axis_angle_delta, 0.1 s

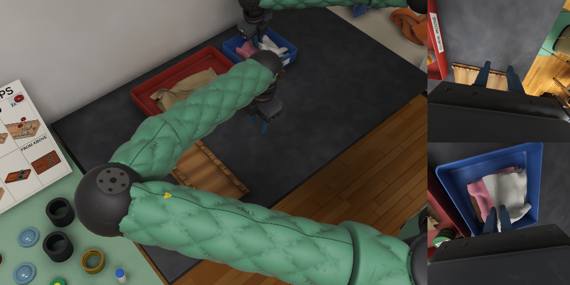R 918 -154 82, 0 -21 -98, 0 -98 21, 8. L 617 125 153, 0 0 -100, -100 0 0, 36. Base. Camera 106 683 1091, 46 -37 -81, -62 -78 0

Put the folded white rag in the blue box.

right position: 0.0 0.8 -0.7; rotation: -0.96 -0.27 0.01 0.9; gripper: 0.6
left position: 0.0 0.0 0.0; rotation: 1.00 -0.07 0.00 0.1
base: 0.0 0.0 0.0
